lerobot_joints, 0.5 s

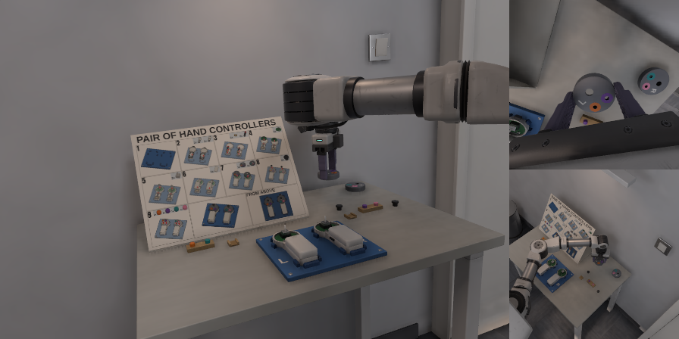R joints -39 90 92 78 90 88 -79, 844 -1 89, 0 0 -100, 64 -77 0, 62. Torso joints 595. Base. Camera -54 492 361, 93 -28 -23, -31 -95 -9
{"j1.pos": -38.9, "j2.pos": 90.0, "j3.pos": 91.9, "j4.pos": 78.0, "j5.pos": 89.6, "j6.pos": 88.0, "j7.pos": -79.1, "grip.pos": 56, "t1.pos": 594.9, "forward.pos": 0.0, "left.pos": 0.0, "turn_left.pos": 0.0}

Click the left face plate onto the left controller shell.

{"j1.pos": -53.8, "j2.pos": 91.0, "j3.pos": 91.7, "j4.pos": 95.1, "j5.pos": 89.1, "j6.pos": 88.3, "j7.pos": -60.6, "grip.pos": 47, "t1.pos": 594.9, "forward.pos": -0.1, "left.pos": -0.1, "turn_left.pos": 0.0}
